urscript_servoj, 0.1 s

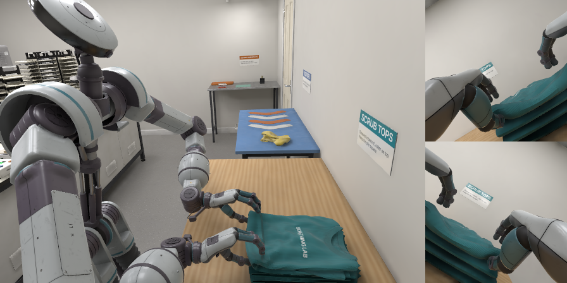R joints 50 50 -101 122 -60 -81 110, 517 -99 104, 80 9 -59, 59 6 81, 45, tips 21 25 153, 30 91 154, 6 90 154. L joints 50 51 -101 123 -60 -81 110, 516 110 109, 81 -9 -58, -58 5 -81, 45, tips 21 -25 153, 30 -91 154, 5 -90 155. Torso joints 559. Base. Camera 514 -820 763, -13 93 -35, 99 11 -7
servoj([0.8701, 0.8672, -1.7637, 2.1352, -1.0493, -1.4062, 1.9139]) # right
rq_move(158) # right
set_thumb([0.021, 0.025, 0.153]) # right
set_index([0.030, 0.091, 0.154]) # right
set_middle([0.006, 0.090, 0.154]) # right
servoj([0.8749, 0.8902, -1.7682, 2.1480, -1.0548, -1.4110, 1.9249]) # left
rq_move(159) # left
set_thumb([0.021, -0.025, 0.153]) # left
set_index([0.030, -0.091, 0.154]) # left
set_middle([0.005, -0.090, 0.155]) # left
set_torso([0.559])
set_base([0.000, 0.000, 0.0000])

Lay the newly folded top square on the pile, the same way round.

servoj([0.8540, 0.8724, -1.7709, 2.1518, -1.0665, -1.4223, 1.9065]) # right
rq_move(159) # right
set_thumb([0.021, 0.026, 0.153]) # right
servoj([0.8586, 0.8966, -1.7738, 2.1634, -1.0729, -1.4237, 1.9191]) # left
set_middle([0.006, -0.091, 0.155]) # left
set_base([0.000, 0.000, -0.0001])
